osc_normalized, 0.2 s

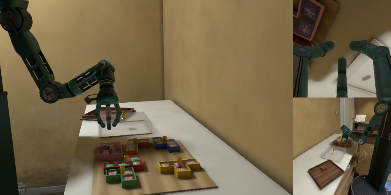R 211 -378 885, 1 0 -100, 74 68 0, 34, tips 0 -26 152, 22 13 153, -22 12 152. Base. Camera -682 -1173 1214, 82 55 -18, 55 -83 -3

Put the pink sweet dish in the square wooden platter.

[-0.208, -0.254, -0.003, -0.002, -0.003, -0.370, 0.53, 0.000, 0.000, 0.000, 0.000, 0.000, 0.000, 0.000, 0.000, 0.000, 0.000, 0.000, 0.000]
